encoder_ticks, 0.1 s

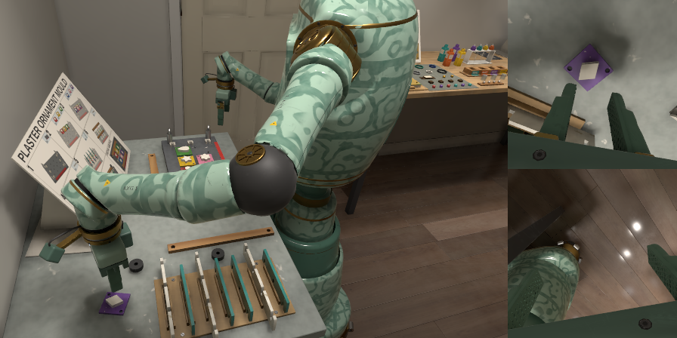R joints 7 5 22 102 134 135 109, 355 -384 -9, 0 0 -100, 0 -100 0, 110. L joints 47 76 -64 91 103 -83 -101, 393 496 75, -1 -1 -100, 66 -75 0, 35. Torso joints 376. Base. Camera 109 925 679, 7 -81 -58, -99 -14 8
2129,2105,2298,3213,3572,3580,3286,110,2582,2916,1322,3088,3221,1109,904,35,376,0,0,2048

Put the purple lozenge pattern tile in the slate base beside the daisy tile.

2129,2105,2298,3213,3572,3580,3286,110,2559,2892,1318,3040,3193,1152,860,35,376,0,0,2048
